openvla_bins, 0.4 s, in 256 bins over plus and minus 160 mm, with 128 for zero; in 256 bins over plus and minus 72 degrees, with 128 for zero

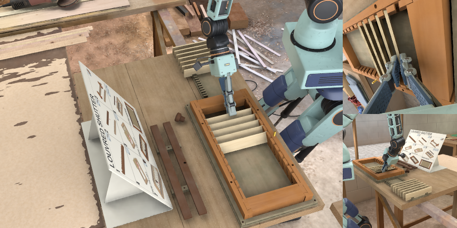R 199 -15 1396, 21 97 14, -21 -10 97, 4. Camera 1056, -2 -69 -73

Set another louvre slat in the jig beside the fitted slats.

128 128 128 128 129 128 36
